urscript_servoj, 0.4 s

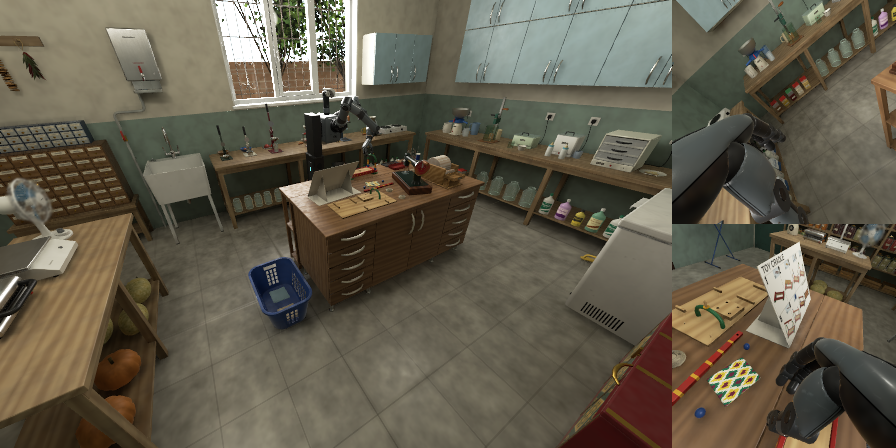R joints 28 144 -65 128 -79 74 7, 204 -522 231, 19 -35 -92, -98 -6 -18, 31, tips 17 23 123, 26 71 125, 6 70 124, -13 40 66. L joints 59 52 -29 110 54 -100 50, 618 173 411, 0 0 -100, -100 0 0, 96, tips 17 13 122, 29 -106 123, 6 -107 125, -18 -107 121. Torso joints 703. Base. Camera -1190 -2324 895, 42 74 -53, 86 -50 -2
servoj([0.4800, 2.5127, -1.1301, 2.2337, -1.3855, 1.2877, 0.1176]) # right
rq_move(173) # right
set_thumb([0.017, 0.023, 0.123]) # right
set_index([0.026, 0.071, 0.125]) # right
set_middle([0.006, 0.070, 0.124]) # right
set_ring([-0.013, 0.040, 0.066]) # right
servoj([1.0365, 0.9120, -0.5131, 1.9220, 0.9370, -1.7374, 0.8800]) # left
rq_move(0) # left
set_thumb([0.017, 0.013, 0.122]) # left
set_index([0.029, -0.106, 0.123]) # left
set_middle([0.006, -0.107, 0.125]) # left
set_ring([-0.018, -0.107, 0.121]) # left
set_torso([0.703])
set_base([0.000, 0.000, 0.0000])

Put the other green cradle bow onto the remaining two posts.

servoj([0.4321, 2.5341, -1.3749, 2.0902, -1.4312, 1.0633, -0.0863]) # right
servoj([1.0366, 0.9118, -0.5139, 1.9216, 0.9362, -1.7372, 0.8799]) # left
set_base([0.000, 0.000, 0.0003])
